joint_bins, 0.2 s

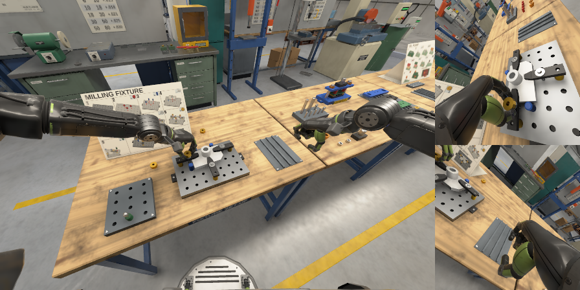R joints 101 76 -102 107 87 -50 8, 492 -333 165, 0 0 -100, 91 42 0, 21, tips 16 21 106, 17 72 108, 6 44 74, -10 40 66, -21 39 60. L joints 111 36 -133 103 78 -24 35, 517 116 90, 0 1 -100, -75 66 1, 25, tips 15 -27 124, 24 -66 125, 6 -68 125, -10 -41 57, -21 -41 52. Torso joints 460. Base. Head -1 46. Camera 105 -4 570, 69 -1 -72, -2 -100 0

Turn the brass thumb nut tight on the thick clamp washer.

128 128 128 128 128 128 128 56 128 128 128 128 128 128 128 128 128 128 128 128 128 128 128 108 140 155 114 186 117 27 27 128 128 128 128 128 128 128 128 128 128 128 128 128 128 128 128 128 128 128 128 128
